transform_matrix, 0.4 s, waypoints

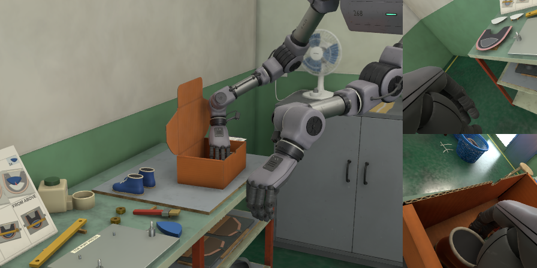R 282 -501 49, -8 -15 -98, 46 87 -17, 52, tips 15 13 124, 24 80 125, 5 80 125, -14 80 121, -35 80 110. L 688 213 197, 0 0 -100, -100 0 0, 8, tips 15 -35 124, 21 -58 125, 5 -58 125, -12 -58 122, -31 -60 110. Base. Camera 1412 1066 686, -53 -81 -26, -83 55 -1
right matrix: -0.884 0.460 -0.083 0.282 0.468 0.870 -0.154 -0.501 0.001 -0.175 -0.985 0.049; gripper: 0.052; thumb: 0.015 0.013 0.124; index: 0.024 0.080 0.125; middle: 0.005 0.080 0.125; ring: -0.014 0.080 0.121; little: -0.035 0.080 0.110
left matrix: -0.002 -1.000 -0.003 0.688 -1.000 0.002 -0.002 0.213 0.002 0.003 -1.000 0.197; gripper: 0.008; thumb: 0.015 -0.035 0.124; index: 0.021 -0.058 0.125; middle: 0.005 -0.058 0.125; ring: -0.012 -0.058 0.122; little: -0.031 -0.060 0.110
base: 0.000 0.000 0.000

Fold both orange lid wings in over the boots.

right matrix: -0.897 0.434 -0.086 0.274 0.442 0.889 -0.118 -0.492 0.025 -0.143 -0.989 0.170; gripper: 0.053; index: 0.023 0.081 0.125; little: -0.035 0.081 0.110
left matrix: -0.148 -0.970 -0.194 0.628 -0.905 0.212 -0.369 0.188 0.399 0.120 -0.909 0.177; gripper: 0.004; thumb: 0.015 -0.037 0.124; index: 0.021 -0.057 0.126; middle: 0.005 -0.056 0.125; ring: -0.011 -0.058 0.122; little: -0.031 -0.059 0.110
